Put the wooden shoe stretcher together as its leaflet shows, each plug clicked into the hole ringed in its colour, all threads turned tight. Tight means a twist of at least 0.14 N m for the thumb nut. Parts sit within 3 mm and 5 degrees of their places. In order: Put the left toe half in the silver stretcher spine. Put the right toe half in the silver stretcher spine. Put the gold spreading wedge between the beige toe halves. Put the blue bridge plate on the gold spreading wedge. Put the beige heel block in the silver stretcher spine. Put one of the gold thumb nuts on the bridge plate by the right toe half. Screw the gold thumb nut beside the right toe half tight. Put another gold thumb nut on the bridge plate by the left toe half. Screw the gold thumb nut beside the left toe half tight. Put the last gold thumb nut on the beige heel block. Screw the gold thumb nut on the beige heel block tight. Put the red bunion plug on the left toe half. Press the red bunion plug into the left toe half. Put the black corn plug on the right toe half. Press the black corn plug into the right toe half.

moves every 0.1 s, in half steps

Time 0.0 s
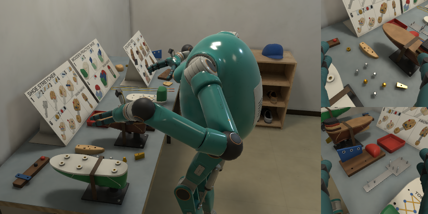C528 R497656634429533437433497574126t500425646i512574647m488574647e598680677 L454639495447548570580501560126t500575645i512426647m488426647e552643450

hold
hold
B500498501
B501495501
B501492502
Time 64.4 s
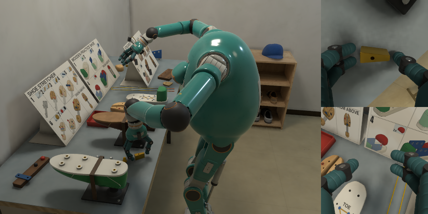C528 R444654676427563475467499594047t500467645i512532647m488532646e553615727 L475701519506600503593493536050t500534646i512467646m488467647e510620457

Lt500488500i500512500m500512500
L502500500t500498499i500501500m500502500
Lt500496498i500501499m500501499
L500500500
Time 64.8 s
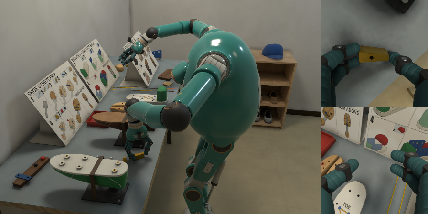C528 R444654676427563475467499594047t500467645i512532647m488532646e553615727 L476701519506600503593493536040t500529645i512471646m488471647e510620457

L500494500t500494499i500505499m500505499
L500488500
L500480500
L500474500
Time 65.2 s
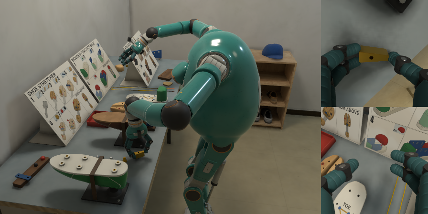C528 R444654676427563475467499594047t500467645i512532647m488532646e553615727 L476698519506600503593493536039t500528645i512472646m488472647e510618457

L500470500
L500472500
L500482502
hold
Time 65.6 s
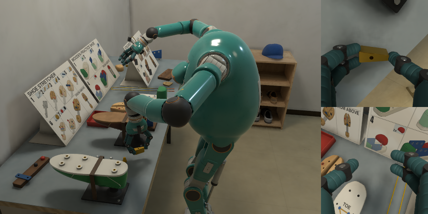C528 R444654676427563475467499594047t500467645i512532647m488532646e553615727 L476694519506600503593493536039t500528645i512472646m488472647e511615456

hold
hold
L500472500500488500500
L500440500500474500500
L498412502500462500500
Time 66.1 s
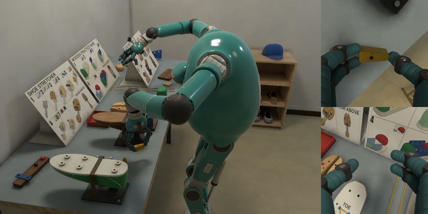C528 R444654676427563475467499594047t500467645i512532647m488532646e553615727 L476688519506600503589494545039t500528645i512472646m488472647e511611456

L499398508500456500500
L498392516500452500500
L497394526500452498500
L492402543502452498500
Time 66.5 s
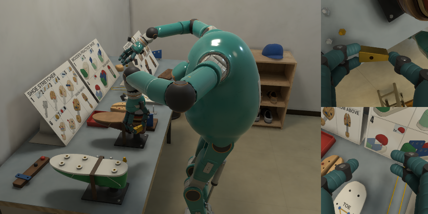C528 R444654676427563475467499594047t500467645i512532647m488532646e553615727 L475665522504600505569494572039t500528645i512472646m488472647e512601456

L490414563502450498500
L486430582500450498500e416524545
L483446592500452498500e402526562
L482462600500452498500e401522576
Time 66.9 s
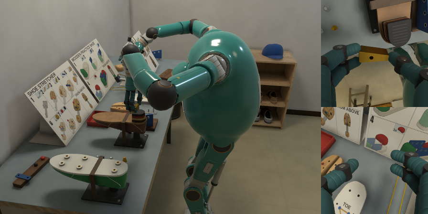C528 R444654675427563475467499594047t500467645i512532647m488532646e553615727 L473651536503600506543493590039t500528645i512472646m488472647e496604465

L480472604500450500500
L481480608500450500500
L481490608500450498500
L481492608500450500500
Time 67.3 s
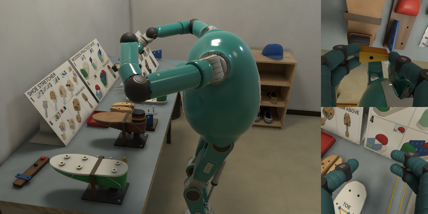C528 R444654676427563475467499594047t500467645i512532647m488532646e553615727 L468645561501600507503493600039t500528645i512472646m488472647e478607485

L481494608500450502500e447476596
L481500608502450500500e457470597
L481504608502450500500
L481508608500450500500
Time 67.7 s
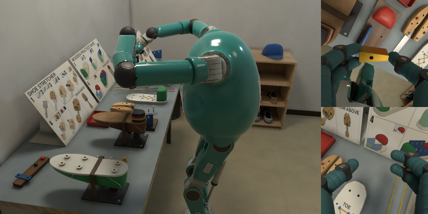C528 R444654676427563475467499594047t500467645i512532647m488532646e553615727 L464645585499600507467493594039t500528645i512472646m488472647e467603507

L481512608500450502500
L480522606502450502500
L482530602502452500500
L483544596500452500500
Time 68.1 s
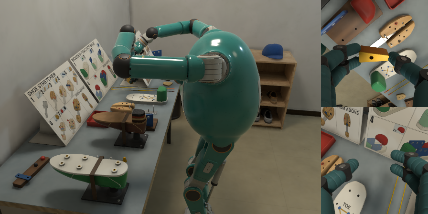C528 R444654676427563475467499594047t500467645i512532647m488532646e553615727 L461649605497600506438493578039t500528645i512472646m488472647e464604530

L485558588500450502500
L487580568502450502500
L489596547502450502500
L493606527502452500500
